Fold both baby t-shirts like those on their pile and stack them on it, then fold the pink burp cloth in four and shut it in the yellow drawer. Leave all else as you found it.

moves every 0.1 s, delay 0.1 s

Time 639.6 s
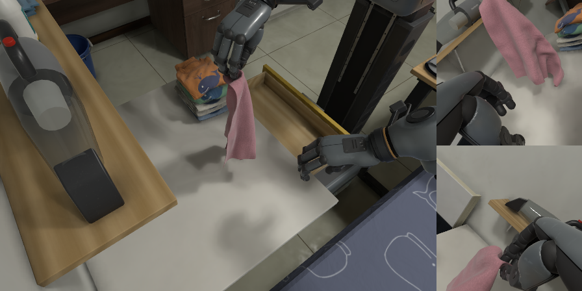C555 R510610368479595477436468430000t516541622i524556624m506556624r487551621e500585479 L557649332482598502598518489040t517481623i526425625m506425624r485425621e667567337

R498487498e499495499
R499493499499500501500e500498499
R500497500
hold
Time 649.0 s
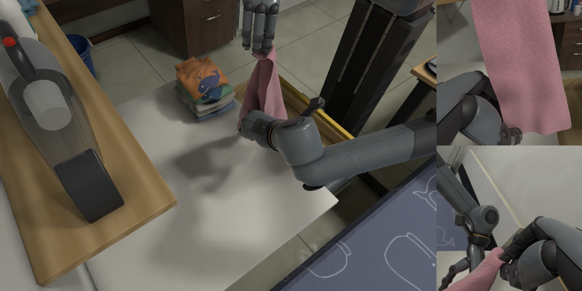C555 R524601376497597474487474404000t516541622i524555624m506556624r487551621e497575496 L530656364525588540585501447017t517471624i525438625m506437625r486437621e621592334

Lt500496500i500505500m500505500r500505500
Lt500496500i499505500m500505500r500505500
Lt500495500i499506500m500505500r500505500
Lt500495500i499506500m500505500r500505500
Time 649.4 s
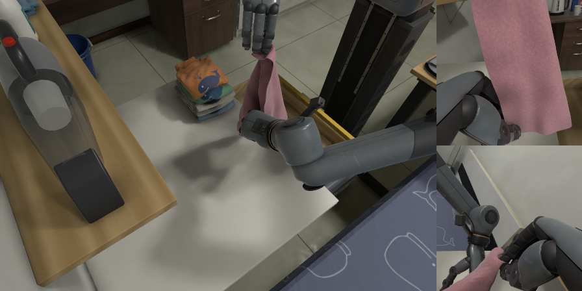C555 R524601376497597474487474404000t516541622i524555624m506556624r487551621e497575496 L530656364525588540585501447006t517466624i524444625m506444625r487444621e621592334

Lt500495500i499506499m500505500r500506500
Lt500495500i500505499m500505500r501506500
Lt500493500m500505500
Lt501495499m500502499
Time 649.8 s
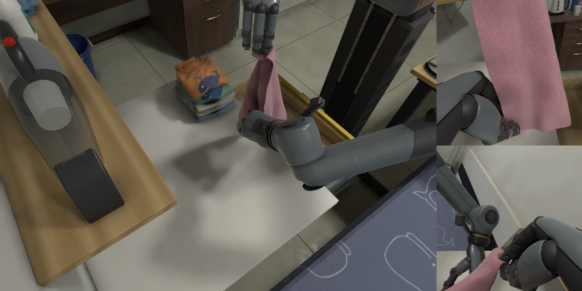C555 R524601376497597474487474404000t516541622i524555624m506556624r487551621e497575496 L530656364525588540585501447000t516463624i524448625m506449625r487450621e621592334

Lt502486495i499510496m500505497
Lt503477491i499515494m500508496
Lt503474490i499517493m500509496
hold
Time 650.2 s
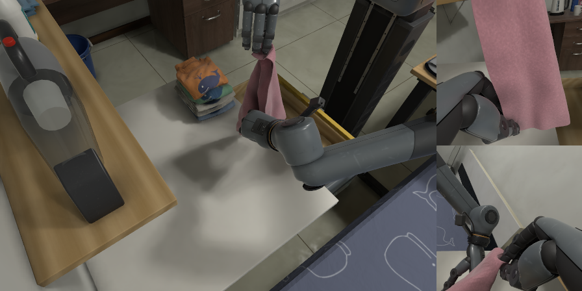C555 R524601376497597474487474404000t516541622i524555624m506556624r487551621e497575496 L530656364525588540585501447000t516462625i524448625m506450625r487453621e621592334

hold
Lm500507496
hold
hold
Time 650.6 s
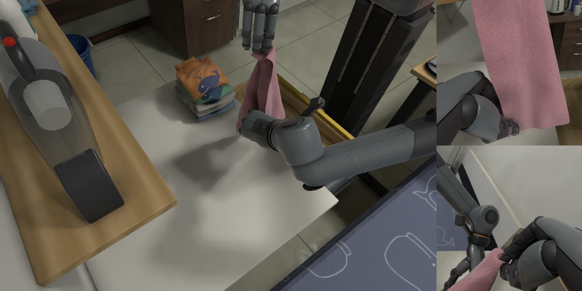C555 R524601376497597474487474404000t516541622i524555624m506556624r487551621e497575496 L530656364525588540585501447000t516462625i524449625m506452625r487453621e621592334

hold
hold
Le501507502
Le503517506
L500500500e504522508
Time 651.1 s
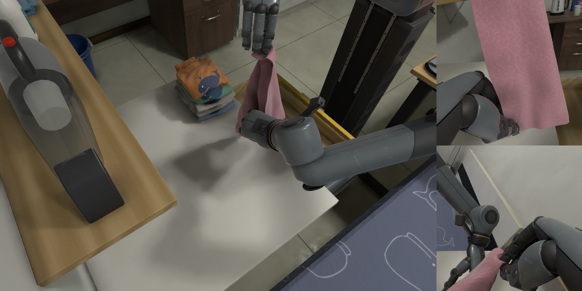C555 R524601376497597474487474404000t516541622i524555624m506556624r487551621e497575496 L530656364525588540585501447000t516462625i524449625m506452625r487453621e621593335

Le503523510
Le502523511
Le501523512
L500500500e500523513
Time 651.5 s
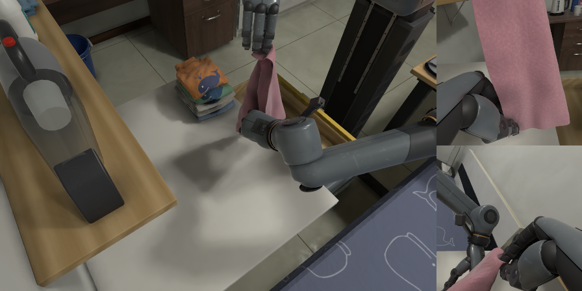C555 R524601376497597474487474404000t516541622i524555624m506556624r487551621e497574496 L530656364525588540585501447000t516462625i524449625m506452625r487453621e623602339

Le499522514
Le498522516
R499500500 L500498497e499517513
R496501500500502500500 L501493493499498501500e502506504
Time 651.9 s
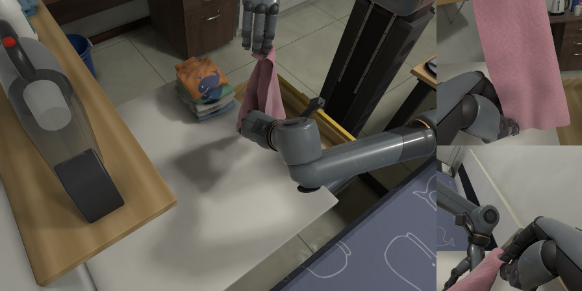C555 R524601376497597475487474404000t516541622i524555624m506556624r487551621e497575496 L530656364525588540585501447000t516462625i524449625m506452625r487453621e623612345

R493501499500503500500 L501489488498496501500e506498497
R492502499500504500500 L501487485498495501500
R491502499500505501500 L501485483499494502500
R489503499500505500500 L501483482498493502500
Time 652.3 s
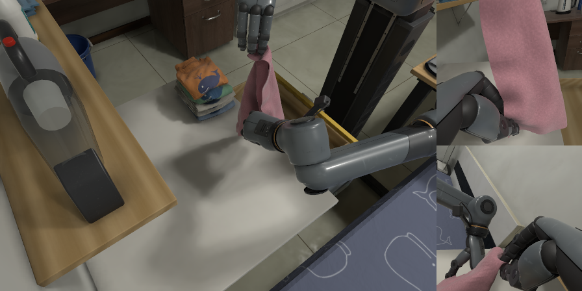C555 R521601376496597475483474405000t516541622i524555624m506556624r487551621e497575496 L531652359522589540587501451000t516462625i524449625m506452625r487453621e625613345

R488503498501505500500 L501482481497492502500
R487503498501506500500 L501481479497492503500
R486504498500507500500 L501481478497491503500
R485506498500507500500 L500480478497490503500
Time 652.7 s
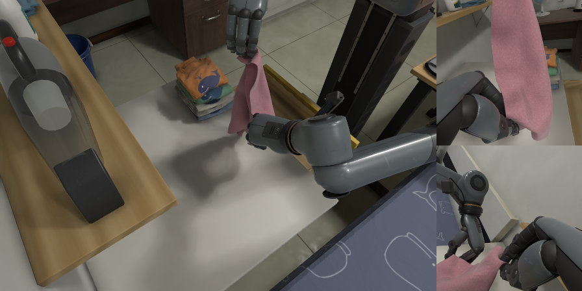C555 R516603375494597476476475406000t516541622i524555624m506556624r487551621e497576495 L531644351514591539592503461000t516461624i524449625m506452625r487453621e629610342

R485506498500507500500 L499479479496489504500
R484506498501507500500 L498480480495489504500
R484506497501507500500 L498481481495488504500
R484507496501508500500 L498480482494488504500
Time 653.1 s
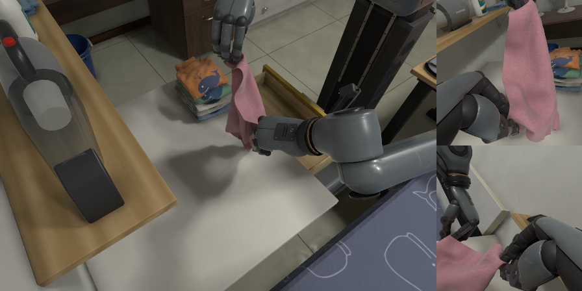C555 R509605374491597477466476409000t516540622i524555624m506556624r487551621e498578494 L530636341503594534597506476000t515461624i524449625m506452625r487453621e634606340

R484509497501508500500 L497481482493487504500
R483509497501508500500 L496482484493487505500
R483509496501508499500 L496483485493487505500
R484509496501508499500e500501493 L497483486493486504500
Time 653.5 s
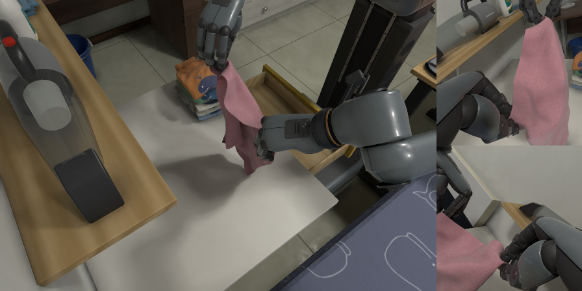C555 R502609373489597480455477413000t516541622i524555624m506556624r487551621e498580492 L528627333491596525599511494000t515461624i524449625m506452625r487453621e640602338

R485509496501508500500 L496484486493486503500
R486509497501507500500 L495485489493488503500e498508504
R486508497500507500500 L494485490493489502500e482538519
R487508497500507500500 L496487488493488501500e471550529
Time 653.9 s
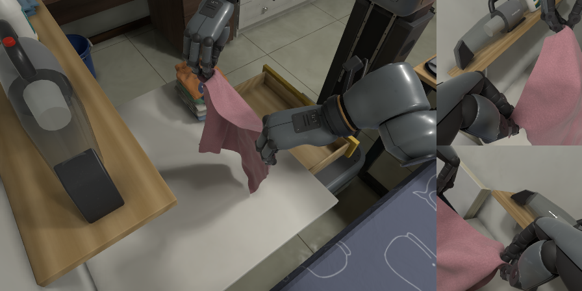C555 R495613371488598483445479419000t516541622i524555624m506556624r487551621e498581489 L526620327482598512598517512000t515461624i524449625m506452625r487453621e642601337

R488507498500506500500 L497489487494487500500e469541529
R489506498500505500500 L497490489495489500500e471529525
R491505498500505500500 L497491491495490500500e474520520
R492504498500505500500 L497492493496491500500e477514517
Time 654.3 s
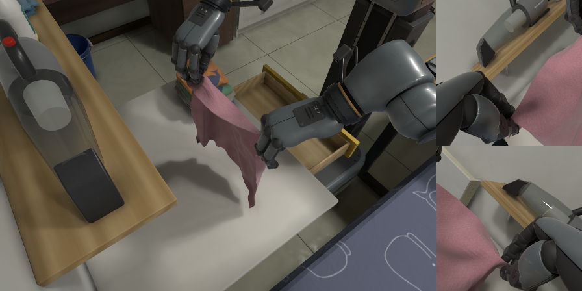C555 R490616370487598484438479424000t516541622i524555624m506556624r487551621e498582487 L524615322479598501594520528000t515461624i524449625m506452624r487453621e630618349

R493504498500504500500 L497493494497492499500e480510515
R494504498500504500500 L497494495497494499500e483507512
R495503499 L498496497497495500500e489504508
L499498499e495502503
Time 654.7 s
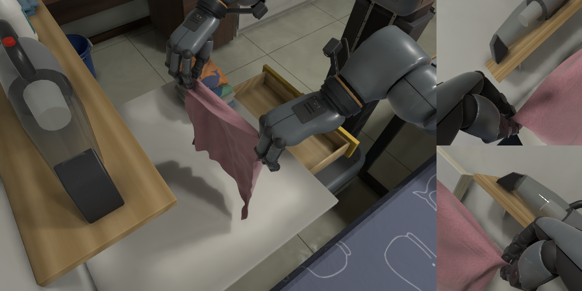C555 R486618369486598485433480429000t516541622i524555624m506556624r487551621e499583485 L523612318480598494590521538000t515461624i524449625m506452624r487453621e621623355

hold
hold
hold
L500500500
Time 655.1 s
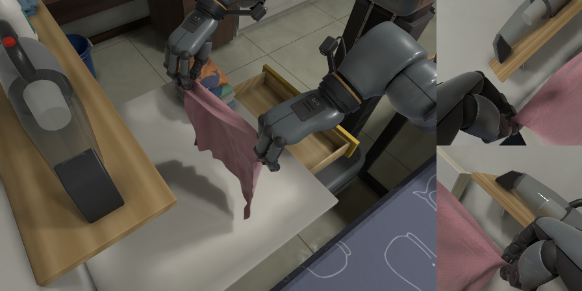C555 R486618369486598485433479429000t516541622i524555624m506556624r487551621e499583484 L523612318480598492589521540000t515461624i524449625m506452624r487453621e620624356

hold
hold
hold
hold
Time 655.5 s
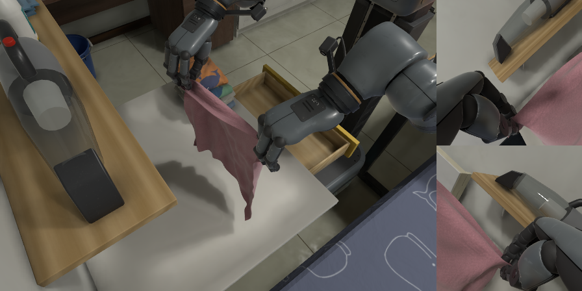C555 R486618369486598485433479429000t516541622i524555624m506556624r487551621e499583484 L523612318480598492589521539000t515461624i524449625m506452624r487453621e620624356

hold
hold
hold
hold
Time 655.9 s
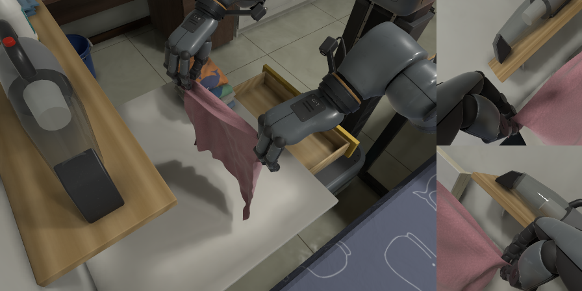C555 R486618369486598485433479429000t516541622i524555624m506556624r487551621e499583484 L523612318480598492589521539000t515461624i524449625m506452624r487453621e620624356

hold
hold
hold
hold
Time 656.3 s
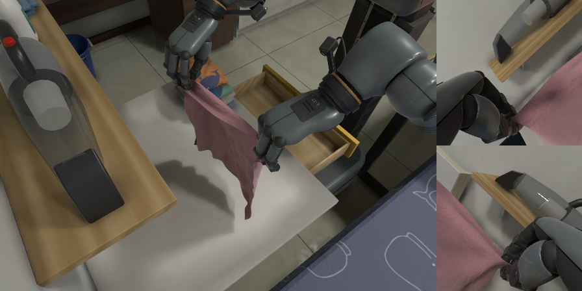C555 R486618369486598485433479429000t516541622i524555624m506556624r487551621e499583484 L523612318480598492589521539000t515461624i524449625m506452624r487453621e620624356

hold
hold
hold
hold
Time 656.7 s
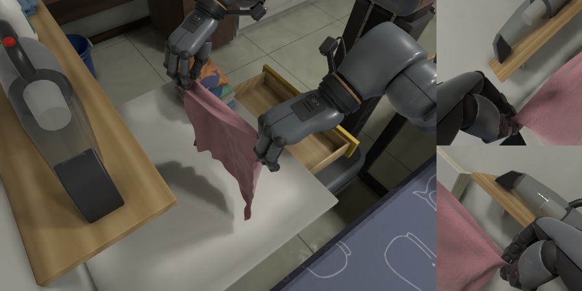C555 R486618369486598485433479429000t516541622i524555624m506556624r487551621e499583484 L523612318480598492589521539000t515461624i524449625m506452624r487453621e620624356

hold
hold
hold
hold
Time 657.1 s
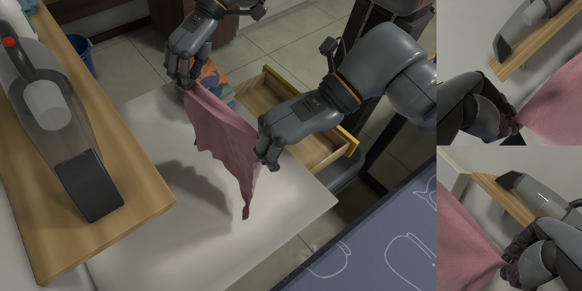C555 R486618369486598485433479429000t516541622i524555624m506556624r487551621e499583484 L523612318480598492589521539000t515461624i524449625m506452624r487453621e620624356

hold
hold
hold
hold
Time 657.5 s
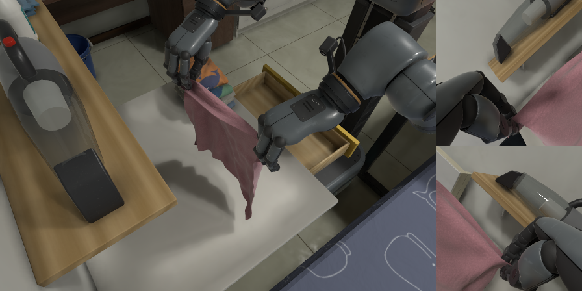C555 R486618369486598485433479429000t516541622i524555624m506556624r487551621e499583484 L523612318480598492589521539000t515461624i524449625m506452624r487453621e620624356

R498505498500501500500 L497505498500499500500
R495510496500502500500 L494510497
R495513495500502500500 L494513497500498500500
R496514496500502500500 L495513497500498500500
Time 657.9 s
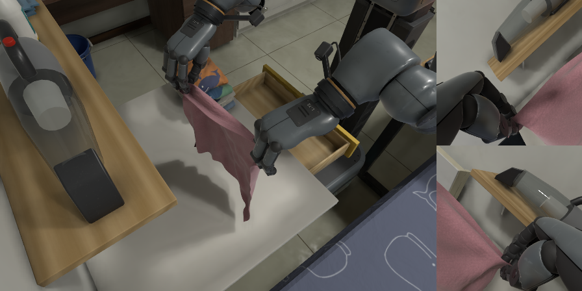C555 R484621368485598485432479430000t516541622i524555624m506556624r487551621e499584483 L521615317480598492589521540000t515461624i524449625m506452624r487453621e620624356

R499513498 L497513499
R500512500500501501500 L499512500500499500500
R503511502 L502512502
R506511504 L505511504e505508509
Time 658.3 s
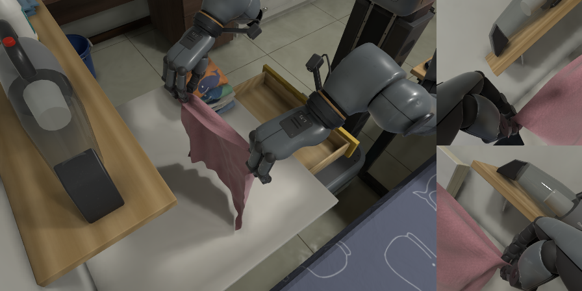C555 R484626367485598486430479431000t516541622i524555624m506556624r487551621e500587482 L520620316481598491588521542000t515461624i524449625m506452624r487453621e621625358

R510510507 L510510507
R513509510 L514509510
R515509511 L515509511
R514509511e500503509 L515509511
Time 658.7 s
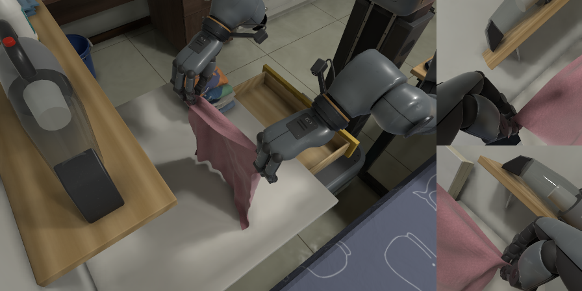C555 R488631370484598486430479431000t516541622i524555624m506556624r487551621e501590484 L525625320481598491588521542000t515461624i524449625m506452624r487453621e625629362

R514509511500500499500 L514509511
R514509511 L514509511
R515510511 L515508511e513508513
R515510511 L516509511
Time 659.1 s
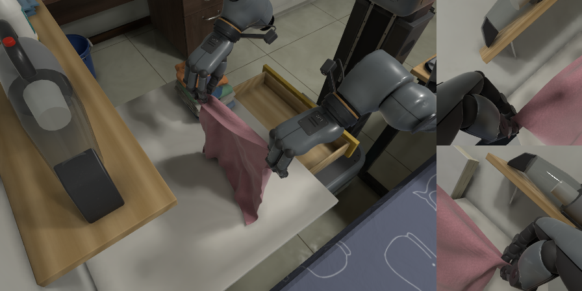C555 R494635375485598486430479431000t516541622i524555624m506556624r487551621e501592488 L531629325481598491588521542000t515461624i524449625m506452624r487453621e631633366

R515510511 L516510511
R515510511 L515510511
R515511511 L514511510
R515512510 L514512510e511508519
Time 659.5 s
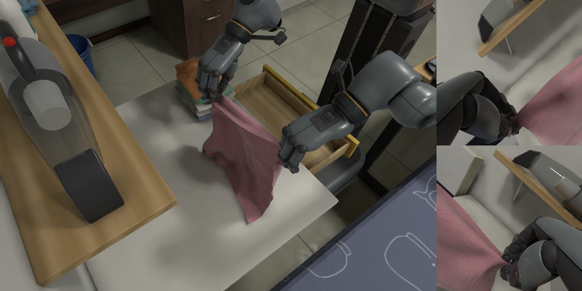C555 R501640380485598486430479431000t516541622i524555624m506556624r487551621e502595492 L538633329481598491588521542000t515461624i524449625m506452624r487453621e638636372

R514512510 L514512510e507510526
R513512511 L514512511e509507523
R513512510 L514512510
R514513510e503505505 L514512510
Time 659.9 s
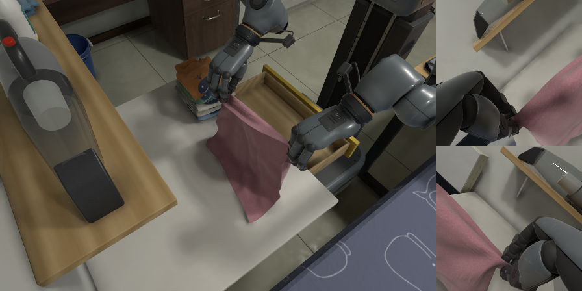C555 R507645384485598486430479431000t516541622i524555624m506556624r487551621e504599495 L544639334481598491588521542000t515461624i524449625m506452624r487453621e643640381

R513512509e503505505 L513512509
R512512509e503506505 L512512509e510503519
R511513509e504507504 L511512509e509504520
R510512509e504507504 L511511508e511501517
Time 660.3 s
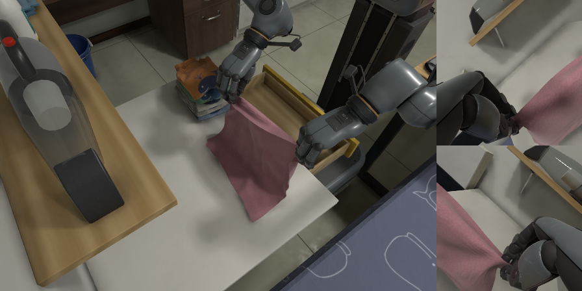C555 R513650388485598486430479431000t516541622i524555624m506556624r487551621e505601497 L549644338481598491588521542000t515461624i524449625m506452624r487453621e649641388

R510511508e504507504 L511512507
R511511507e504506503 L510512507
R510512506 L510511507
R509511506 L509510507
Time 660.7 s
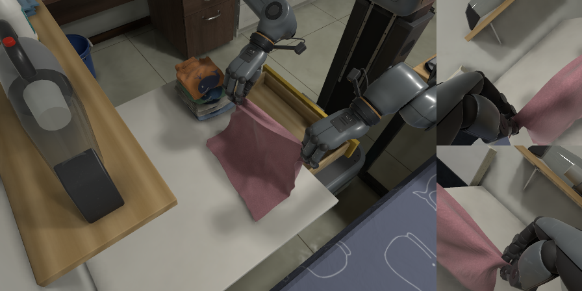C555 R517655391485598486430479431000t516541622i524555624m506556624r487551621e507604499 L553648340481598491588521542000t515461624i524449625m506452624r487453621e654641395

R508510506 L508510506
R508510506 L507509505
R507509505 L507509505
R506508504 L506508505
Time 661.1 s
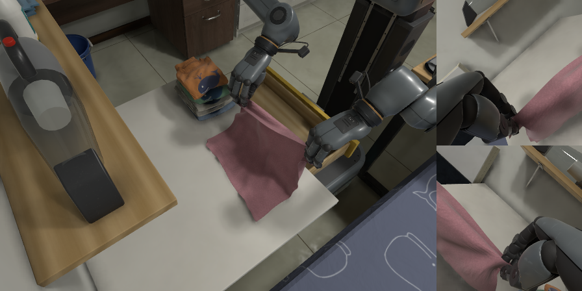C555 R520659394485598486430479431000t516541622i524555624m506556624r487551621e508607500 L557653343481598491588521542000t515461624i524449625m506452624r487453621e659640400

R504505503 L504505503
hold
hold
hold
hold
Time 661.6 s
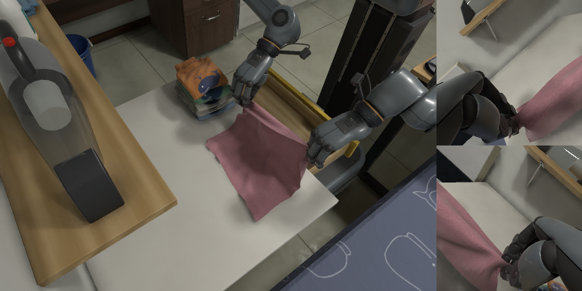C555 R522662395485598486430479431000t516541622i524555624m506556624r487551621e509608501 L558655344481598491588521542000t515461624i524449625m506452624r487453621e661639402

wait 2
R501504501499501500500 L500504500
R503508502499501501500 L499508500501500499500
R504510503 L499510500501500498500
R502510503499501501500e502503500 L498510499
